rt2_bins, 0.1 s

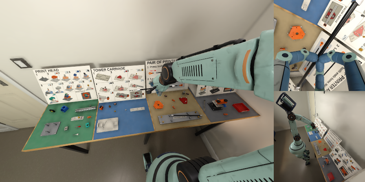R 425 21 255, 47 1 -88, 88 0 47, 1, tips 0 -12 131, 5 4 132, -5 4 132. Base. Head -8 50. Camera 48 199 696, 64 -9 -77, -14 -99 0

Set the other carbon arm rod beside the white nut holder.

0 128 128 128 128 128 128 223 128 128 128 128 128 128 128 128 128 127 135 128 128 128
